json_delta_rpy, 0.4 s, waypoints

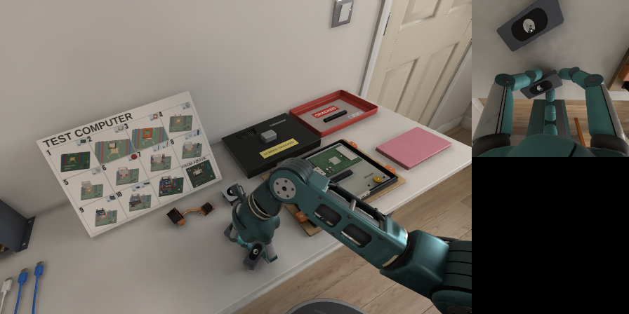R 125 293 27, 0 -1 -100, 33 -94 1, 34, tips 0 -25 153, 22 13 153, -22 13 153. Base. Camera -113 183 559, 65 36 -67, 37 -92 -13

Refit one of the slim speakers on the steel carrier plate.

{"arm": {"position": {"x": 0.6, "y": -0.6, "z": -3.1}, "rotation": {"roll": 0.2, "pitch": -0.1, "yaw": 0.1}, "grip": 0.08, "thumb": {"thumb_x": 0.0, "thumb_y": 24.3, "thumb_z": -11.9}, "index": {"index_x": -29.4, "index_y": -16.4, "index_z": -17.7}, "middle": {"middle_x": 29.7, "middle_y": -17.0, "middle_z": -18.0}}, "base": {"forward": -0.2, "left": 0.0, "turn_left": 0.0}}
